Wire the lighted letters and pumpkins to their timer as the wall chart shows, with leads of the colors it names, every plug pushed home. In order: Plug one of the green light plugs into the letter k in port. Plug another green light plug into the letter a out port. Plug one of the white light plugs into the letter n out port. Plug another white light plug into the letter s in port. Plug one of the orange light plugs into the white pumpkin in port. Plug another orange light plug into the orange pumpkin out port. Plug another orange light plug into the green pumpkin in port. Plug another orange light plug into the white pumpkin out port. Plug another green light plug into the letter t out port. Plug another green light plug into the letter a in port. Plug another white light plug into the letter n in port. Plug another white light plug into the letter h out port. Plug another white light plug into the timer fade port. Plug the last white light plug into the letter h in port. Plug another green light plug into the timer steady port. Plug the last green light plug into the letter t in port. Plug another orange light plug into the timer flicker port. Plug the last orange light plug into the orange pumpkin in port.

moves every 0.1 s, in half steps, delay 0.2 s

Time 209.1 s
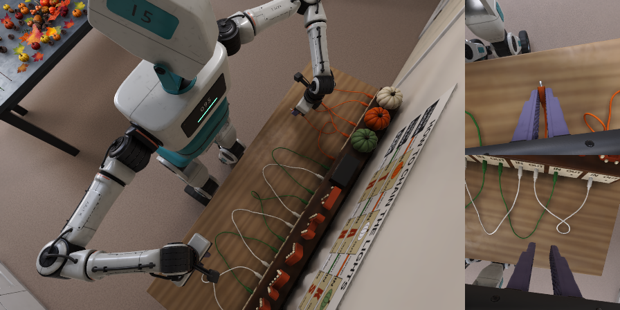C570 R453724241505600497443500418026e375668242 L541765390477597512547500588011e540676452

L540480506500428500500e480498528
L541486507500428500500e481500525
L541490507500428500500
L540494506500428500500
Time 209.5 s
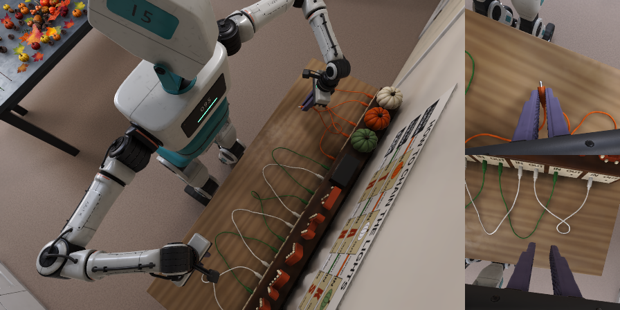C570 R453724241505600497443500418026e375668242 L550760391474597498493500600011e536675459

L540498506500428500500
L542500507500428500500
L540500506500428500500
L540500506499428498500
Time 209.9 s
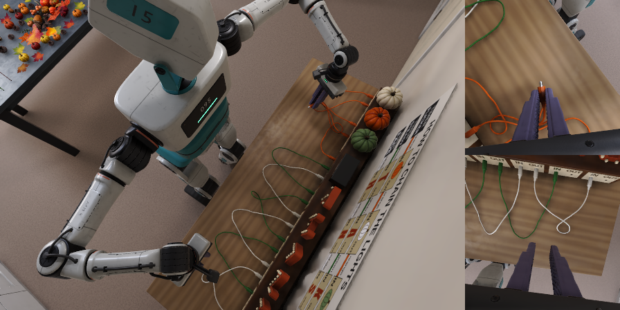C570 R453724241505600497443501418026e375668242 L558759392478597486447500585011e533676463

L540500506499428498500
L540500506500428500500
L541500507500428500500
L541500507500428500500
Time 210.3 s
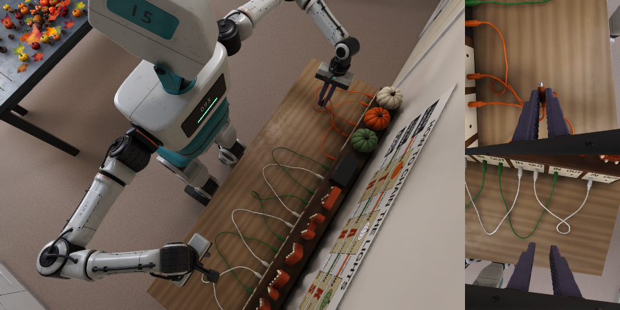C570 R453724241505600497443500418026e375668242 L568759393490597476408500538011e529677467

L540502506500426500500
L540504506500426500500
L540504506500428500500
L540506506500428500500e509496495
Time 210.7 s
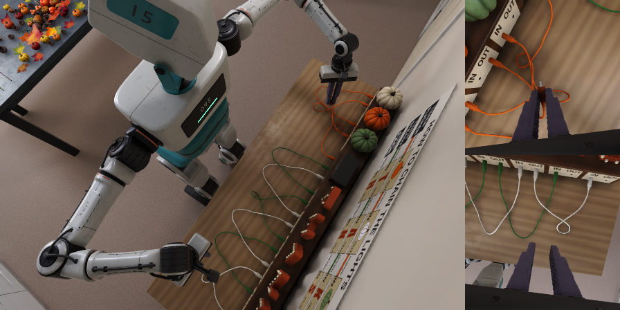C570 R453724241505600497443500418026e375668242 L577759395504597474401500484011e527678469

L542510505499428498500e515494489
L545516502499430498500e523496480
L552534491498444501500e537500464
L555550481500460500500e545502451
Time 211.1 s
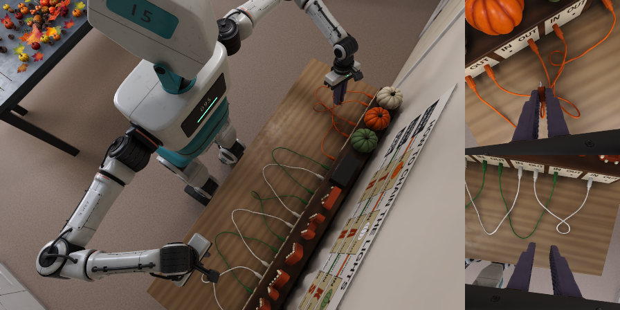C570 R453724241505600497443500418026e375667242 L586761396518596480424501435011e530677466

L542546482500478500500e537504454
L527532485
L512516492
hold
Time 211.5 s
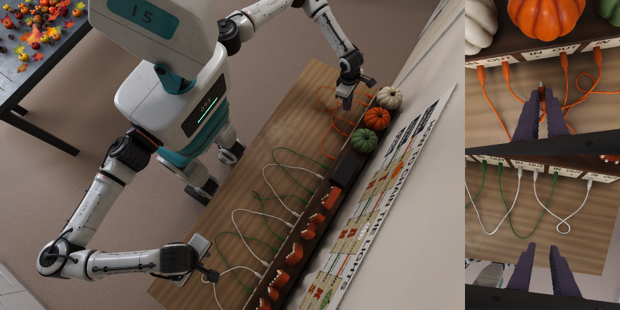C570 R453724241505600497443500418026e375668242 L596769392521597485443500418011e537677457

hold
L500500500500498500500
hold
hold
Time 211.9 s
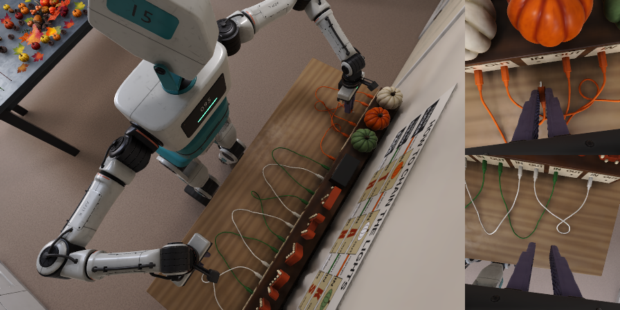C570 R453724241505600497443500418026e375668242 L597771391522596485443500418011e538678455

L512502492500502500500
L523504482
L530504477
L530502477
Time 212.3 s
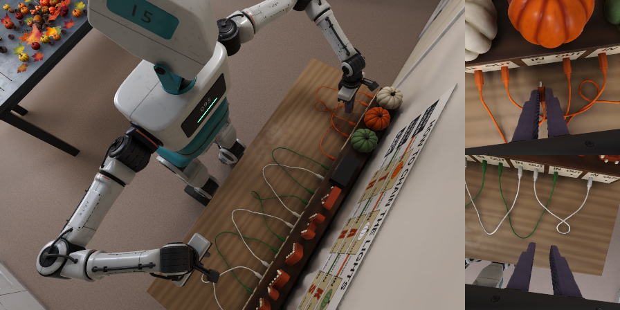C570 R453724241505600497443500418026e375668242 L599771390522596485443500418011e540678453

L525500481
L520500485500502500500
hold
L508500493
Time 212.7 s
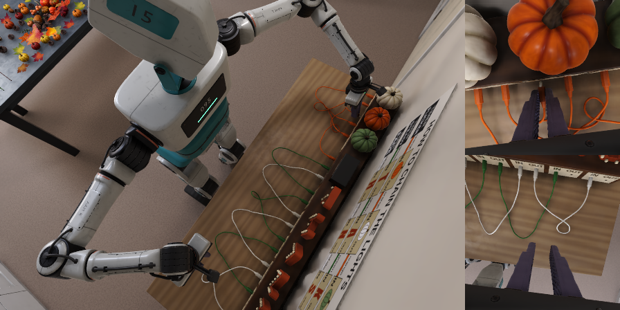C570 R453724241505600497443500418026e375668242 L604772386521597485443500418011e543679448

hold
hold
L515498489501500502500
L522496484
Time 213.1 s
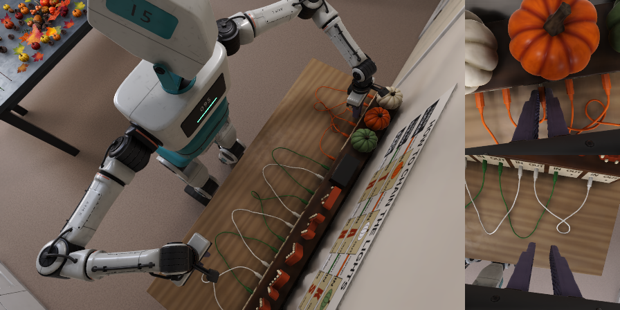C570 R453724241505600497443500418026e375668242 L605772386521597486443500418011e544679446

L522496484
L519498487496500493500
L515500489494500487500
L515502489491500486500
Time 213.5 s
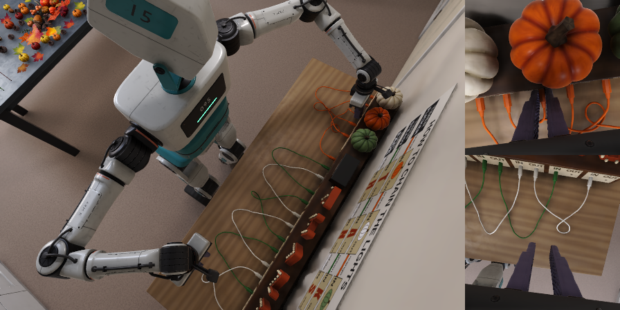C570 R453724241505600497443500418026e375668242 L606772385518598487443500418011e545679443

L515502489492500488500
L514502491492500490500
L505502496497500497500
L496500501502500506500
